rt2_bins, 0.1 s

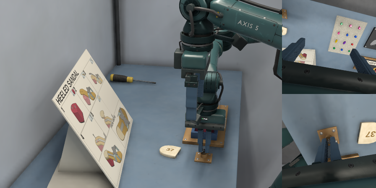R 350 169 37, 0 0 -100, 100 1 0, 8. L 349 449 307, 0 0 -100, 0 100 0, 110. Base. Camera 252 1291 683, 23 -89 -39, -97 -24 -2

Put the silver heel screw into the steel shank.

0 128 127 135 128 128 128 254 128 128 128 128 128 128 0 128 128 128
